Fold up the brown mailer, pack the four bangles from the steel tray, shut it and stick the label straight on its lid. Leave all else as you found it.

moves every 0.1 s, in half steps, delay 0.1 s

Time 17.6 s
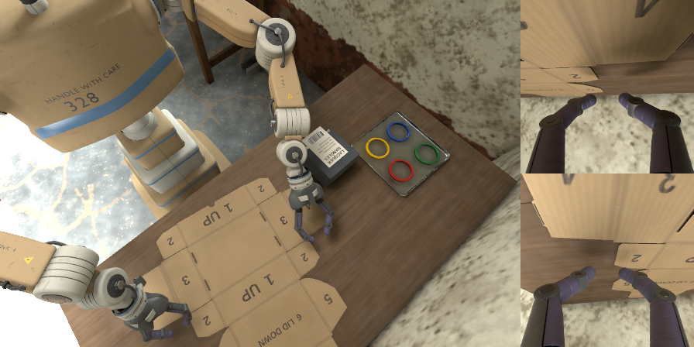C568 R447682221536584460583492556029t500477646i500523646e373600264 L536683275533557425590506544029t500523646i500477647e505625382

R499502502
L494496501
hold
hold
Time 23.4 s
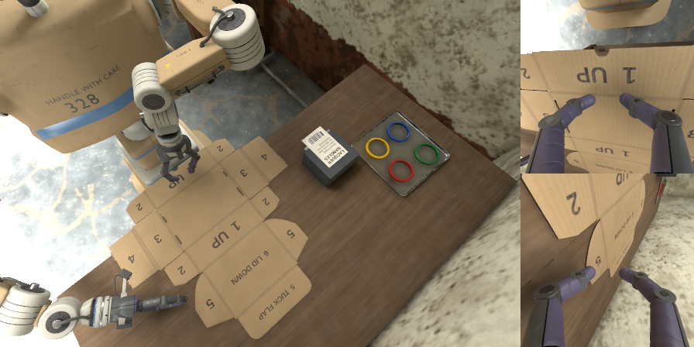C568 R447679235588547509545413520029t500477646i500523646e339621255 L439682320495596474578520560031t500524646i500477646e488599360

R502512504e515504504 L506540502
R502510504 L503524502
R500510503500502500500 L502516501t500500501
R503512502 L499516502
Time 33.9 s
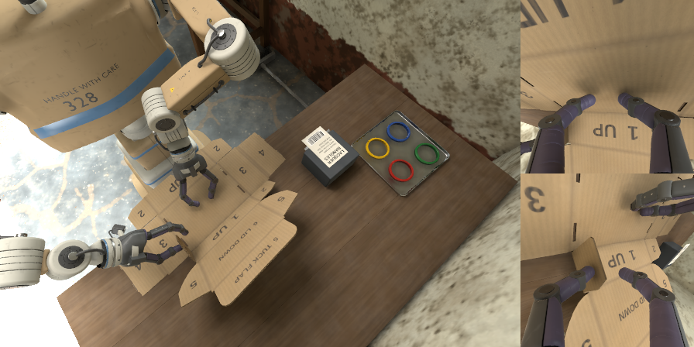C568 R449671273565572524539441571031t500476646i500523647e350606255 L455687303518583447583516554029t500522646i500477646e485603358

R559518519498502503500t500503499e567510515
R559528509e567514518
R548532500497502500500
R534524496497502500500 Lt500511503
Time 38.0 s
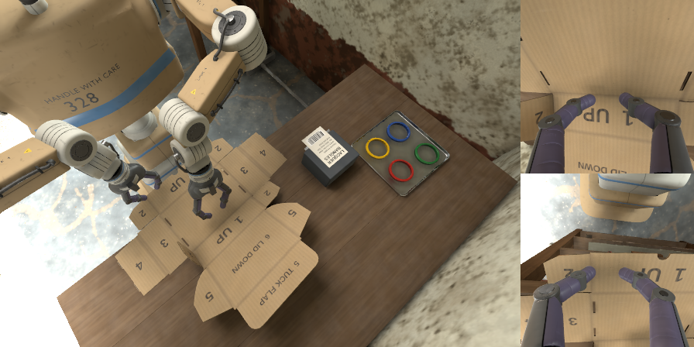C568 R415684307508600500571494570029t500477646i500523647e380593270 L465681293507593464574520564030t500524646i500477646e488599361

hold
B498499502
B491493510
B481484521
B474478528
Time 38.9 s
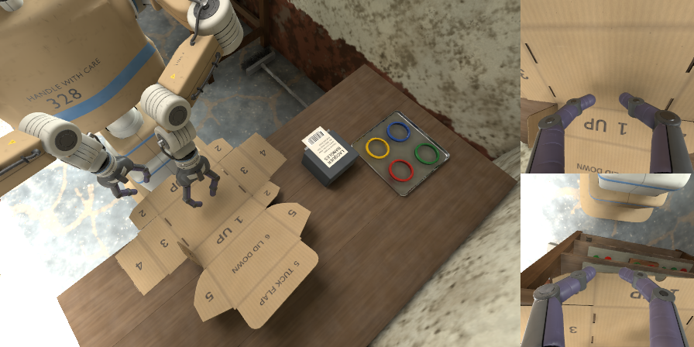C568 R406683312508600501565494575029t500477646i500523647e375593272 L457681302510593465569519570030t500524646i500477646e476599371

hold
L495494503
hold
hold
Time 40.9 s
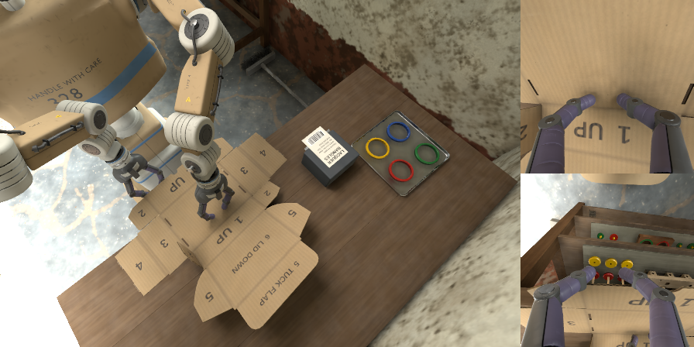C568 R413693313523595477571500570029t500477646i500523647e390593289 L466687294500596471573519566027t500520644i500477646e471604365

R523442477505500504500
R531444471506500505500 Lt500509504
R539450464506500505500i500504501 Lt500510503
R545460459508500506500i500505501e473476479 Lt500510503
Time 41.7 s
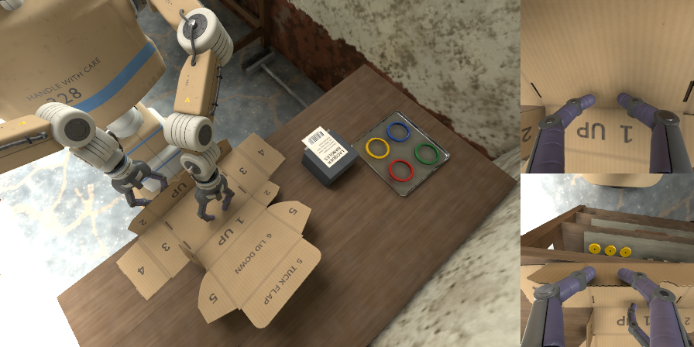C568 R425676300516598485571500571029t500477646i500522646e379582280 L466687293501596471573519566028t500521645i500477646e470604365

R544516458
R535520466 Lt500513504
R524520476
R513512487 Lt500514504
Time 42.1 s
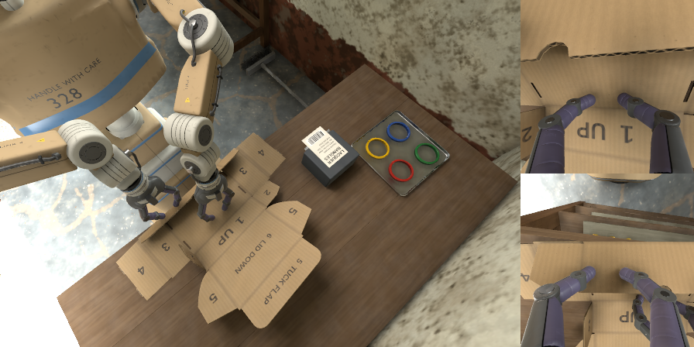C568 R433679292514598486571500570031t500477646i500524647e381586280 L466687293501596471573520566028t500522645i500477646e470604365

hold
hold
L495516506t500514503
Ri500503502
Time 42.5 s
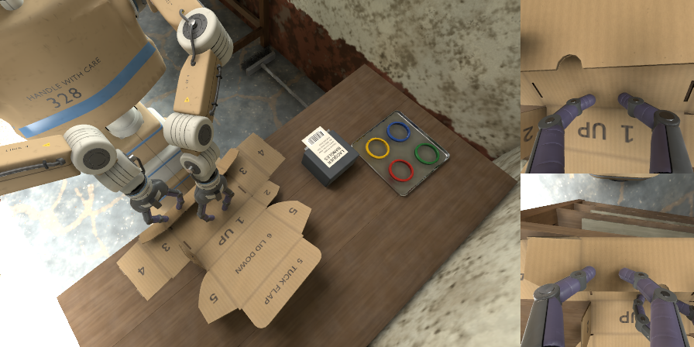C568 R435680291515598486571499571030t500477646i500523646e381587280 L466687293501595470573520565029t500523646i500477646e470604365

R500500497
R484488513 Lt500514503
R467474532
R451478548e490474503
R444490550501500498500i500501501
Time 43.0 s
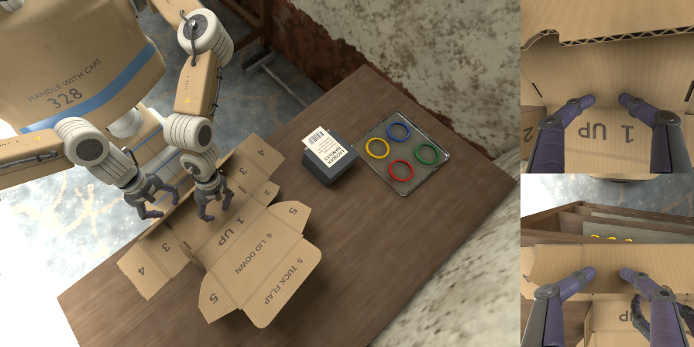C568 R429677296515598485571500570032t500477646i500525647e380583280 L466687293501596471573520565030t500523646i500477646e470603365

R436502536518496487500e443514437
R429508512538490472500i500499500
R431508491550488463500i500498499
R439504480553490463500i500498499
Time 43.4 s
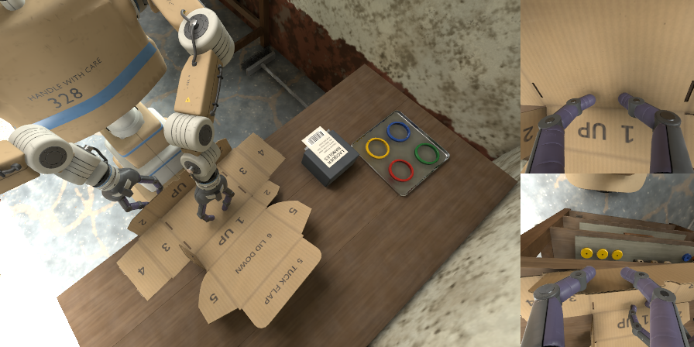C568 R418678301528596502567479572032t500477646i500525648e368586269 L466687293501596470573520565029t500523646i500477646e470603365

R450498470553490463500i500498499 Lt500513503
R457496464551490464500
R471494466541492468500 Lt500512503
R480496474530496475500
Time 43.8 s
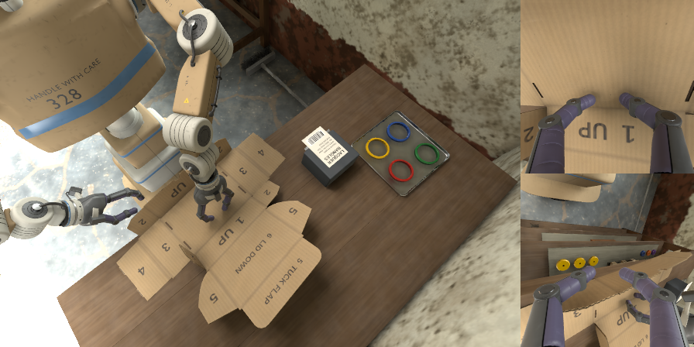C568 R408677294552576539550437559030t500477646i500523647e322606253 L466687293501596471573519565030t500524646i500477646e471603365

R490496487516498487500 Lt500511503
R495498496
Lt500511503
Lt500511503
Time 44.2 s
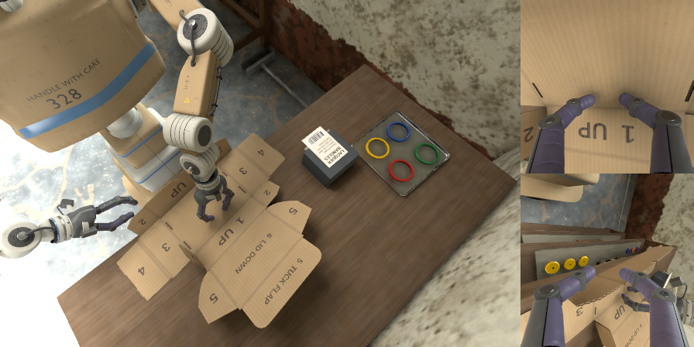C568 R407677292556570544545430555030t500477646i500523647e316609254 L466687293501596471573520565030t500523646i500477646e471603365

R501496498 Lt500511503
R511490480500496500500
R524484460500490500500
R539480454 Lt500510503
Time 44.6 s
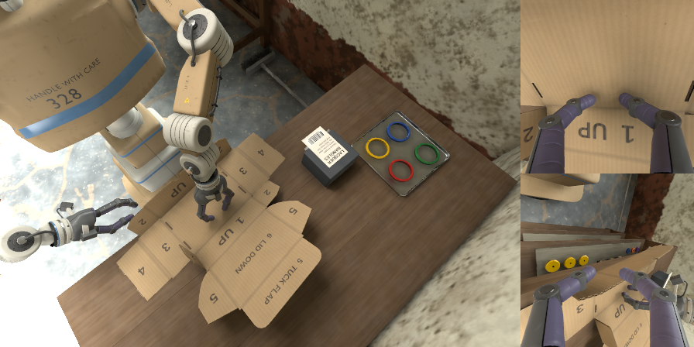C568 R409676288554570546543430556030t500477646i500523647e318608253 L466687293501596471573519565030t500523645i500477646e471603365

R547478461e546482493
R554480471
R561480482
R561482500
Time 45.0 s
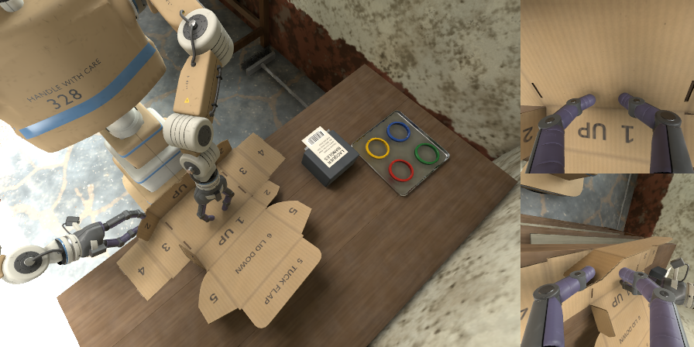C568 R418672282553570547543430557031t500476646i500523647e325605253 L466687293501596471573519566029t500523645i500477646e471604365

R557484518 Lt500510503
R550488537
R541490551
R530496562t500502500
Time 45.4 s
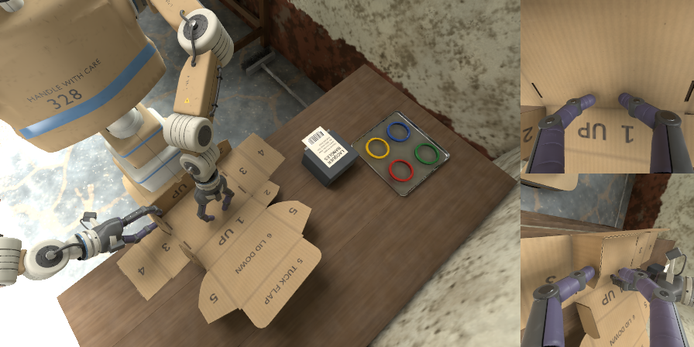C568 R429670285553571547543430557031t500475646i500523647e336604253 L466687293501596471573519566029t500523645i500477646e471603365

R517502565
R503508567e517506504
R491514562t500502499
R486516550 Lt500510503
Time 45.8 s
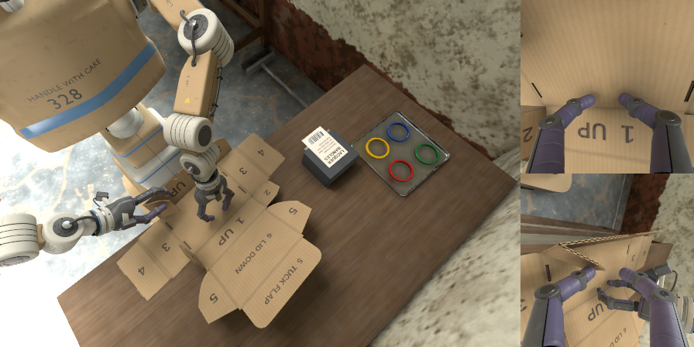C568 R432672299554571546543430557029t500477646i500523647e342606254 L466687293501596471573519566029t500522645i500477646e471604365

R486514537
R492506519
R497500508
Rt500499500
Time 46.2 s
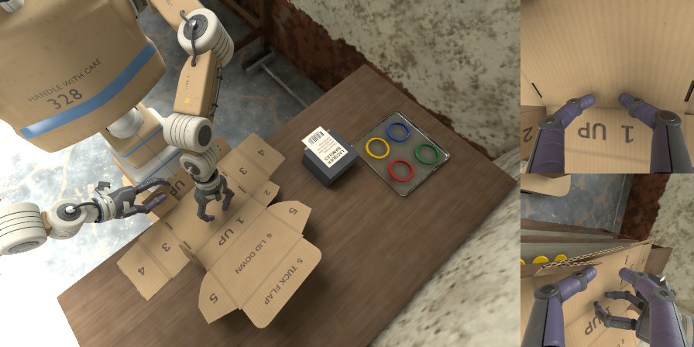C568 R430674304554570547543430557029t500478645i500523647e342608254 L466687293501596471573519566029t500522645i500477646e471604365

hold
Rt500499501 Lt500509503
Rt500499501
Rt500498501
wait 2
R501496498
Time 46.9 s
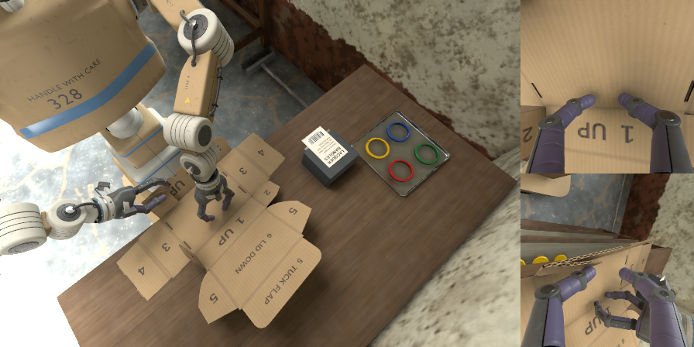C568 R430674304554570547543430557029t500477646i500523647e342608254 L466687293501596471573519566029t500522645i500477646e471604365

R509486469
R517476437
R506476418t500499500
R486484415498498499500t500500499
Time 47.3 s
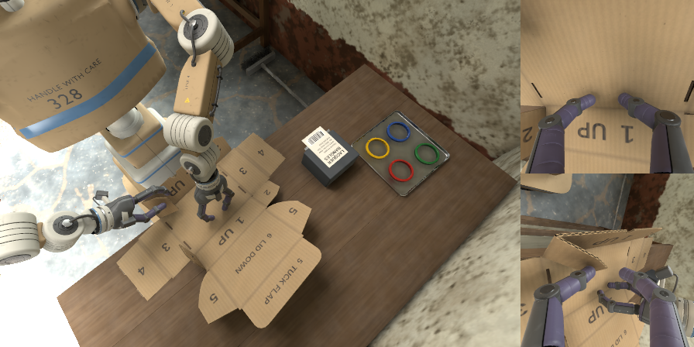C568 R432671295554570547543430557030t500476646i500523647e341606254 L466687293501596471573519566029t500522645i500477646e470604365

R458490428495492493500
R442492444490482487500t500501500e444488494 Lt500510503
R451498453480468477500
R472502455472456468500
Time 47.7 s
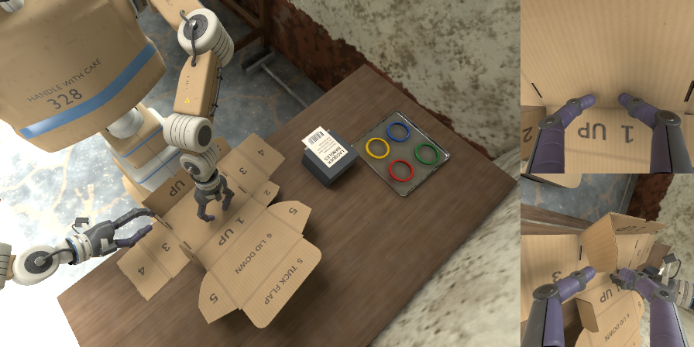C568 R423669281554569548533430564030t500476646i500523647e332604253 L466687293501596471573519566029t500522645i500477646e471603365

R497508459469452462500
R512510463467452461500
R517512465466450460500
R519510467466452460500
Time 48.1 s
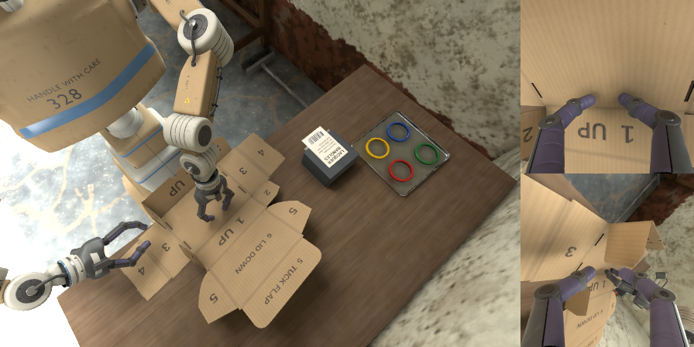C568 R423672271555565552485446583029t500477646i500523647e332604253 L466687293501596471573519566029t500522645i500477646e471603365

R520510465464452458500
R519510467466452460500
R519510467466452460500
R521510468467454461500
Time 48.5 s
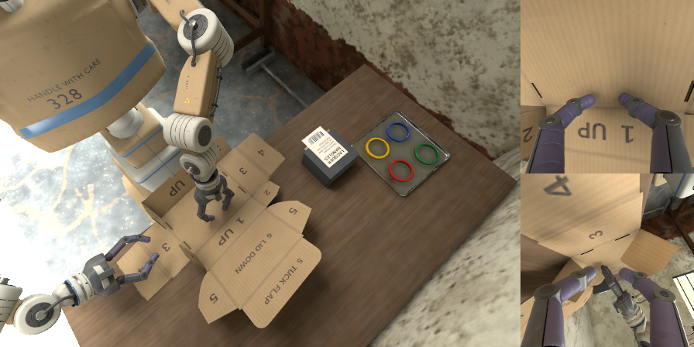C568 R427674264555563556445476580029t500477646i500523647e340605254 L466687293501596471573519566029t500522645i500477646e471603365

R517508472471462466500
R512504482479472475500
R505502494489486488500 Lt500510504
hold
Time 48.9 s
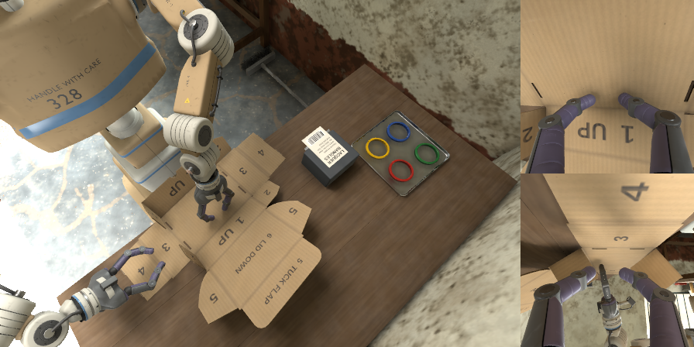C568 R429676259554562558427499568029t500477646i500523647e346606255 L466687293501596471573519566029t500522645i500477646e471603365

R500498503498500499500
R499496502
R499496502500500500500
Lt500511503
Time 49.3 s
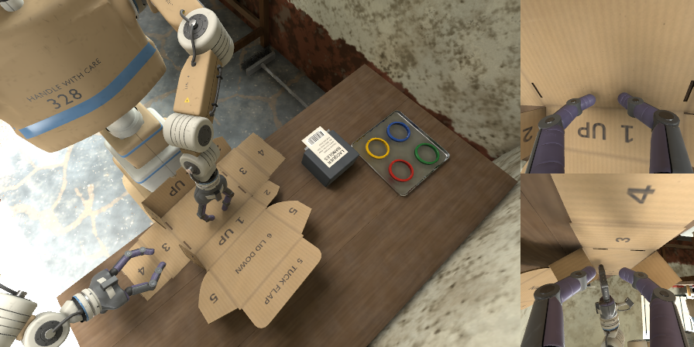C568 R429676259554562558427500568029t500477646i500523647e346606255 L466687293501596471573519566029t500522646i500477646e471603365

hold
Rt500499500i500501500
Rt500487502i500512502 Lt500511502
Rt500461501i500539501
Rt500439491i500563491
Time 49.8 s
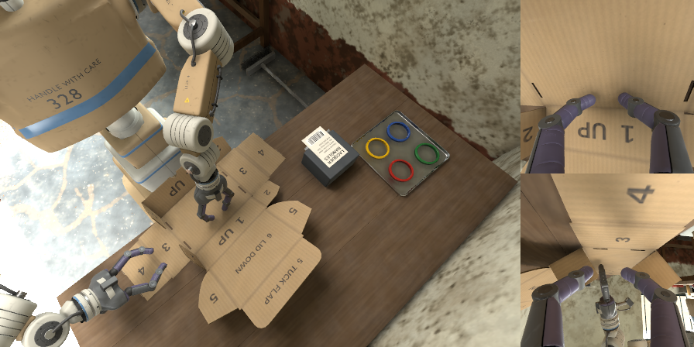C568 R429676259554562558427500568045t500468648i500530648e346606255 L466687293501596471573519566029t500522646i500477646e471603365

Rt500440480i500564480
Rt500462480i500543479
Rt500482487
hold
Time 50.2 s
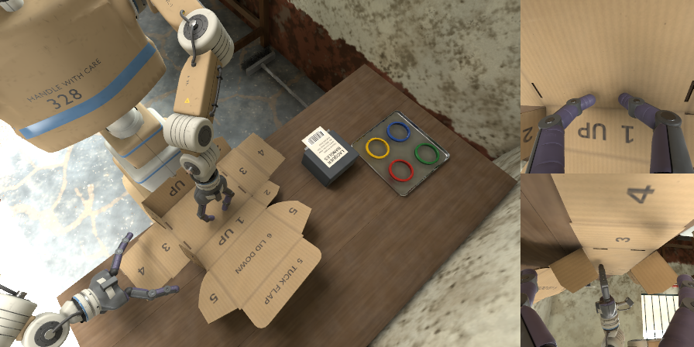C568 R429676259554562558427500568126t500406633i500598632e346606255 L466687293501596471573519566029t500523645i500477646e471603365

Ri500503498
Rt500499498
R503502505
R511512509500496500500
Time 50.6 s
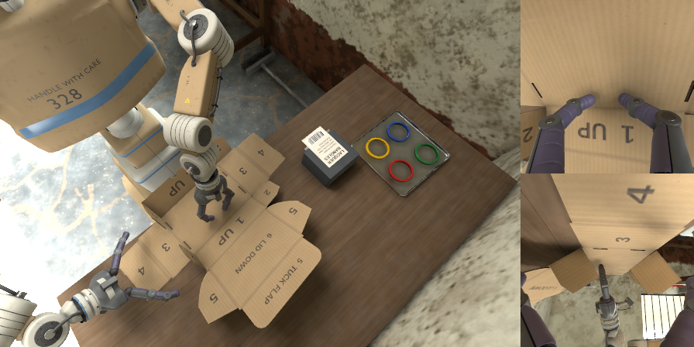C568 R429676259554562558427500568126t500399626i500603628e346607255 L466687293501596471573519566029t500523645i500477646e471603365

R521524512502494501500
R530538517500490503500
R537544522500488503500 Lt500510504
R540542527500488500500
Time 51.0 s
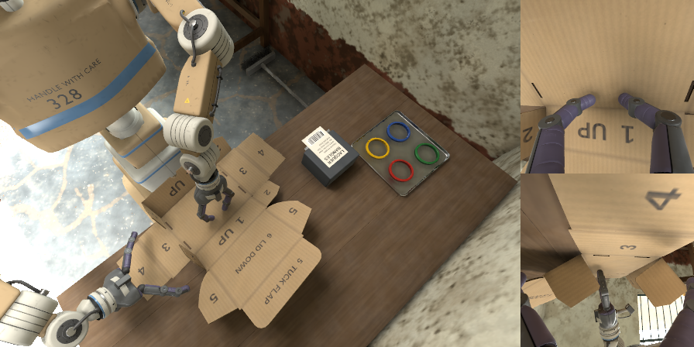C568 R434682261549562561423499564126t500399626i500603628e353611257 L466687293501596471573519566029t500523645i500477646e471603365

R541534535497488498500
R542520544492488494500
R529506544490490490500 Lt500511503
R503494538488494486500
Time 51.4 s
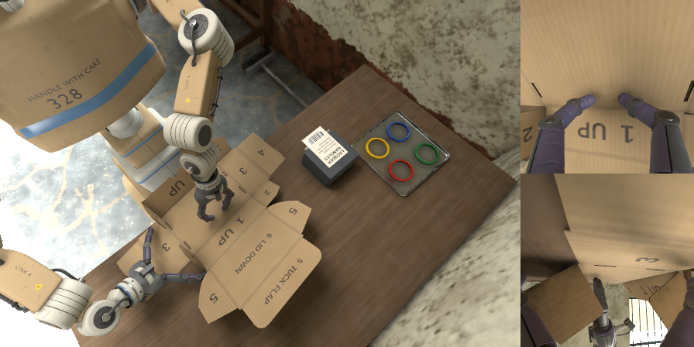C568 R443688269545562564417504556126t500398626i500603628e366618264 L466687293501596471573519566029t500522646i500477646e471603365

R479486529488498486500
R468486531492500488500
R467494532
R469500532
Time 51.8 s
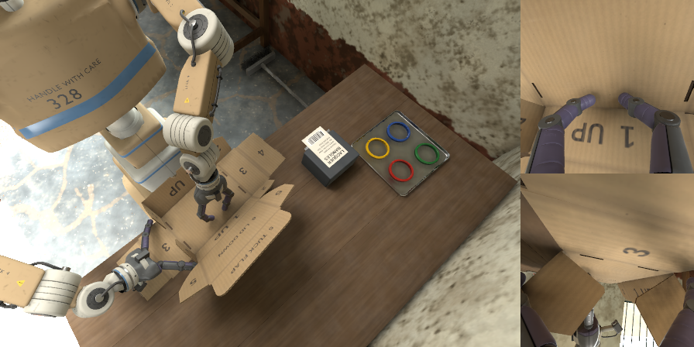C568 R439687274550562560418513555126t500398626i500603628e357613259 L466687293501596471573519566029t500523646i500477646e470603365

R478500528500502500500
R493502525502510501500e484496495
R505502519503518500500
R511500519503520500500
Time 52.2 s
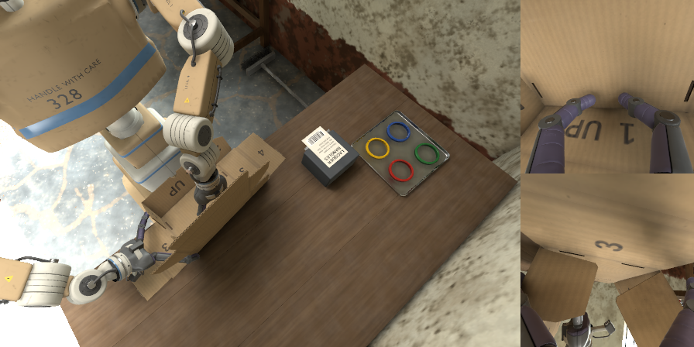C568 R436688279555562557422513561126t500398626i500603628e350611256 L466687293501596471573519566029t500522646i500477646e471603365

R510500516503518500500
hold
hold
Lt500511502
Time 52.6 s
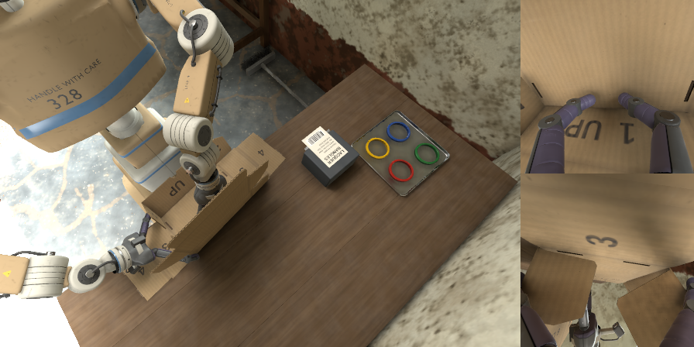C568 R438688281559561553427513567126t500398626i500603628e348612255 L466687293501596471573519566029t500523646i500477646e471603365

hold
R500496503500500503500i500487508
R502488501503500505500i500486509
R506482499507500508500i500487508 Lt500510503
R508478496508500509500t500503503i500501500
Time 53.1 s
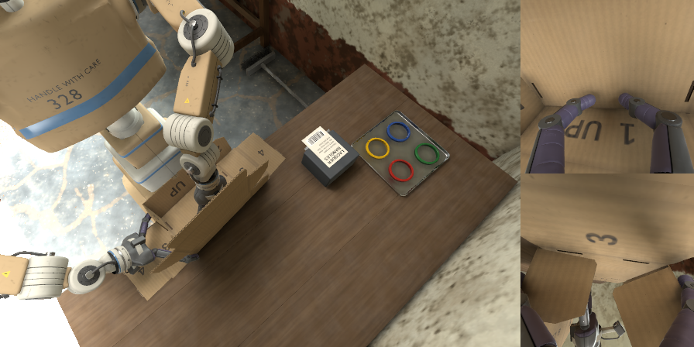C568 R437686280557561554427509567126t500398626i500592635e348611255 L466687293501596471573519566030t500523645i500477646e471604365

R509474495508502509500t500510507i500495503
R509474495508502509500t500516510i500484508
R507478498505500507500t500514509i500477511 L497514508500500503500t500510504
R506486502502500504500t500516509i500474510
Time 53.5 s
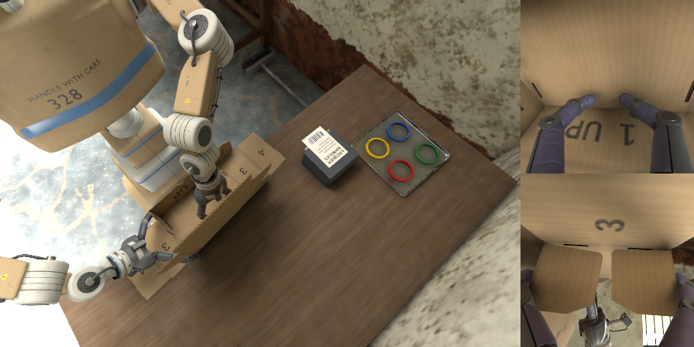C568 R438683279554561557427501568126t500409633i500586639e350610256 L466687293501596471573519566030t500523645i500477646e471604365

Rt500514508i500477508
R506496502t500512506i500478507
R506498502t500511506i500478507
hold
Lt500510503
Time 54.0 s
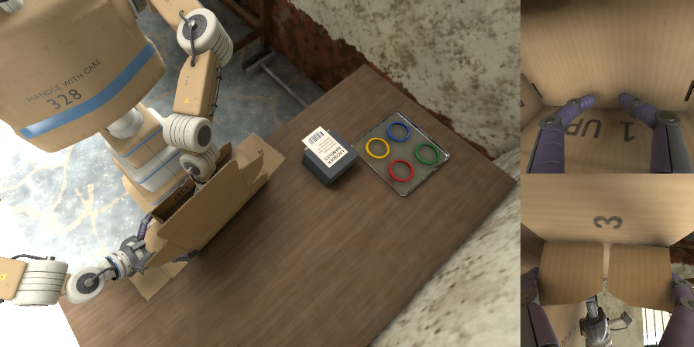C568 R438683279554562557427501568126t500414637i500581641e350610256 L466687293501596471573519565029t500523646i500477646e470603365

hold
hold
L493504509497498500500
L489488514492496497500
Ri500477508 L486462517487496490500
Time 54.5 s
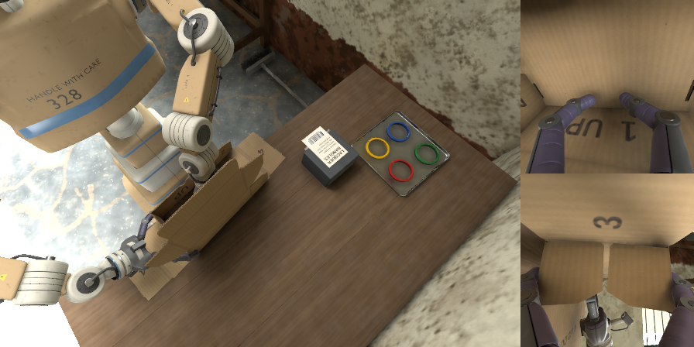C568 R439683279554562557427501568126t500414638i500581641e351610256 L466686293502595470573519566032t500526647i500477646e471603366

L490432523482496481500t500504501
R495498506502502501500 L500408526477502471500t500494498
R491498511502506501500 L512400530473508460500t500492497e521432537
R488498516502508501500 L521400532472512455500
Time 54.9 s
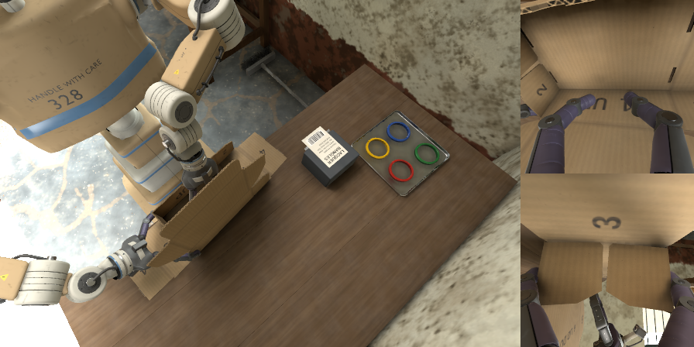C568 R439682279554561557427500569126t500413637i500580641e351610256 L465672297517589457576516563035t500528648i500477646e477596371

R483498518500510500500 L523400529472512455500t500497499
R482498519500512500500 L532404508477510464500
R485498519500512500500 L540418486484508475500
R488498516502510501500 L541450471493504487500
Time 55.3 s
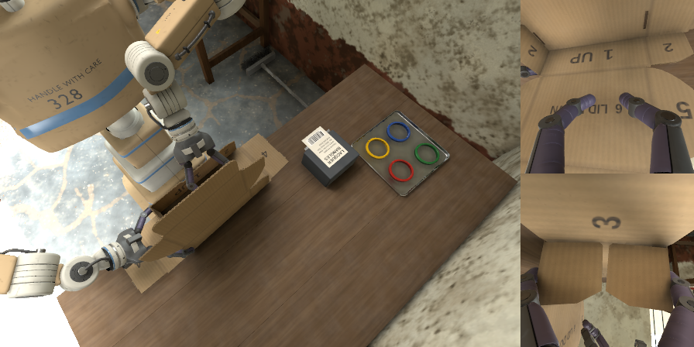C568 R436682283559561552434501575126t500413637i500580641e344609254 L473651299536571439584503554031t500524646i500477646e479581379

R490498513502508501500 L536478467
L531498468
L527504470
L522508476498500499500
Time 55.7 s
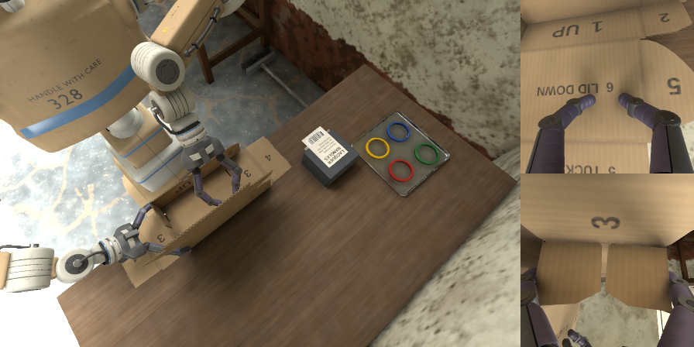C568 R435682284561561550437499578126t500412636i500578642e341609254 L479649292537570439584502554029t500522645i500477646e479583379

L518506484t500502501
L509502492
L502500501t500503501
L487498520t500503501e501492506
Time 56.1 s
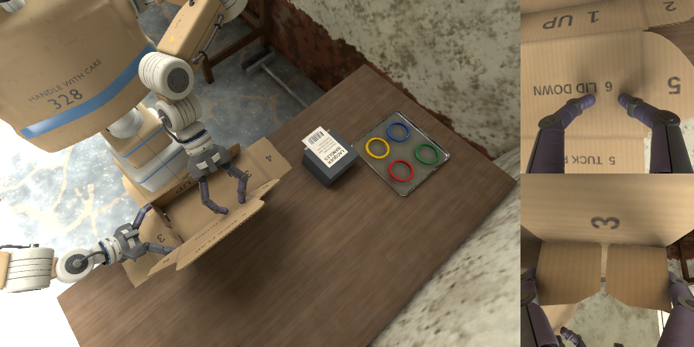C568 R435682284561561550437499578126t500412636i500578642e341609254 L482650289538569439584502554029t500522646i500477646e479584378

L472498542499502502500t500503501
L475508570501508506500
R498498506 L488522592501516511500t500502501
L515538599503524515500
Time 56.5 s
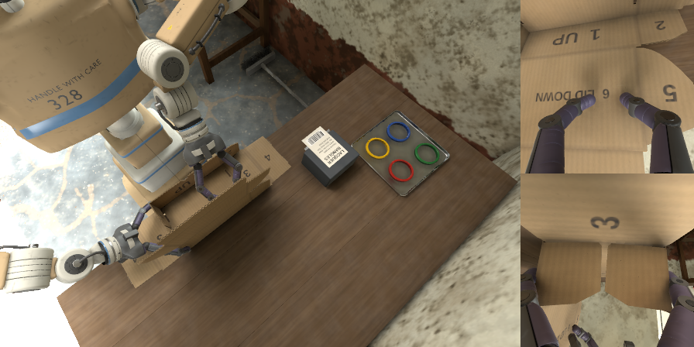C568 R434682284561561550437500577126t500412636i500578642e341610254 L477651299534570437586503551032t500525647i500477646e481582382

L537550598503530518500t500499499
L553560591504534521500
L559564580503536522500e544568640
L567572566503540525500
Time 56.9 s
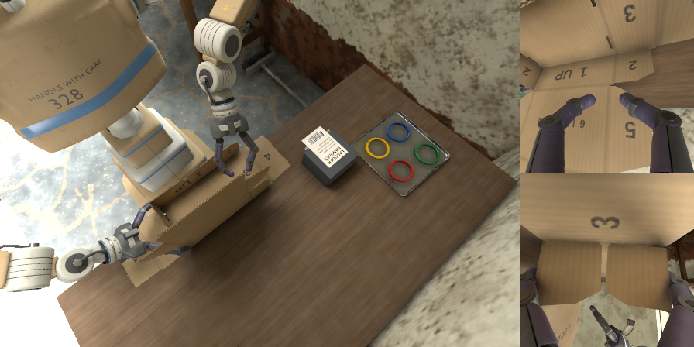C568 R434682284561561550436500577126t500412636i500578642e341610254 L487664319508575434594516530031t500524646i500477646e499596415

L571574549501540524500
L575560509499528517500
L569544471500516510500
L530522450500506503500
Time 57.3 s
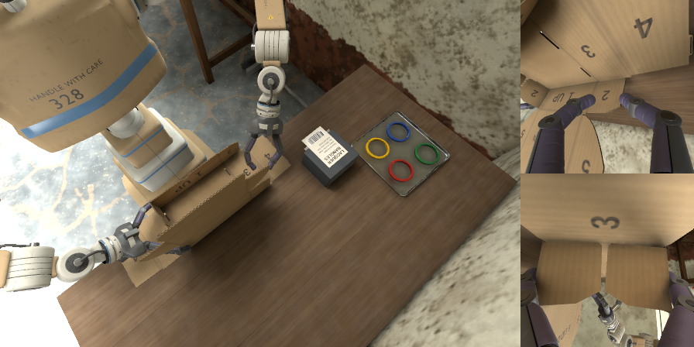C568 R435682285561561550436500577126t500412636i500578642e341610254 L500676323486575435596527511031t500524646i500477646e501604422

L489508450
L462500457
L455498469
L453498495503500500500
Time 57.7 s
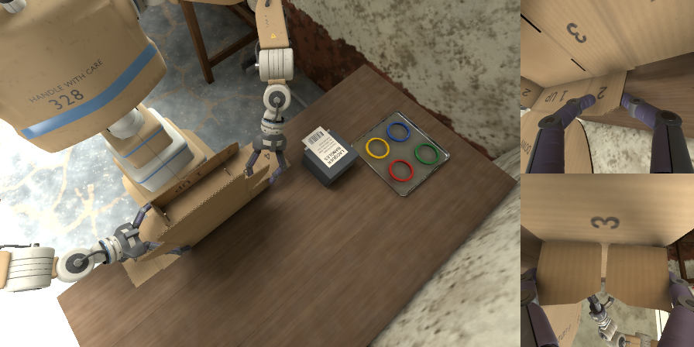C568 R435682284561561550436500577126t500412636i500578642e341610254 L497678313484575436596528510031t500524646i500477646e499607411

L453498521504498501500e500492510
L448496530504498501500t500499500e503490512
L443496526506498502500e502492504
L439498515507500501500e500494487
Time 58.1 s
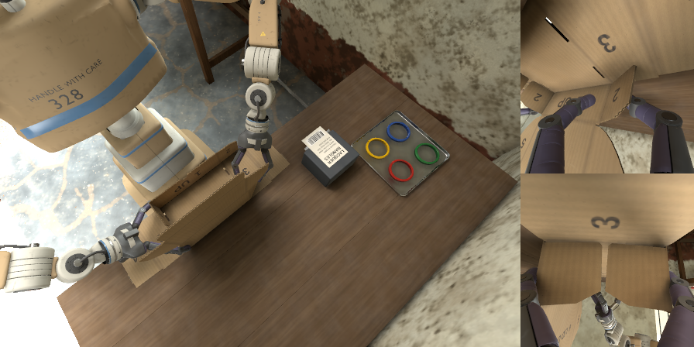C568 R434682285561561551436500577126t500412637i500579642e341609254 L488678316485577437595528511032t500525646i500477646e500605413

L438498501507500501500t500497500e497494472
L438498484509498502500
L443498472508498503500t500497500
L452498461506500502500
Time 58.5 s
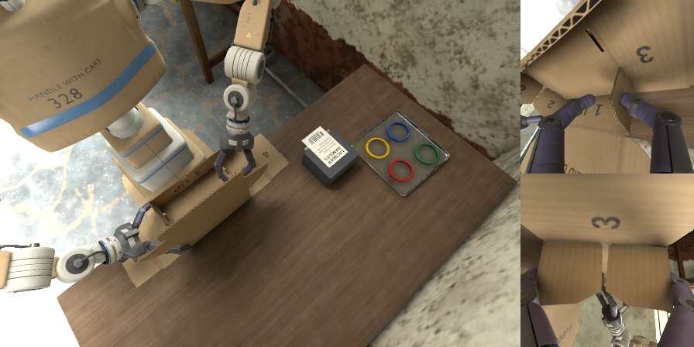C568 R434682284560561551436500576126t500413637i500579642e342609254 L475678315485580442595528515034t500527647i500477646e498604406

L459498452506500502500t500494499
L477496443507498501500
L488496442507498501500t500497499
L499496450
